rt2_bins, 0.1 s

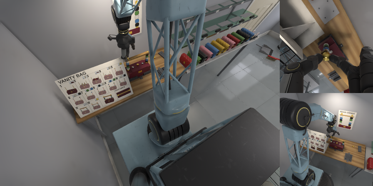R 600 -61 230, 0 0 -100, 78 -63 0, 16, tips 0 -22 175, 30 102 174, 0 18 177, -30 102 173. Camera -1 170 799, 44 -25 -86, -49 -87 0

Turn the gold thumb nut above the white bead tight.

0 128 128 128 128 128 135 250 128 123 130 128 127 129 128 135 131 128 128 128
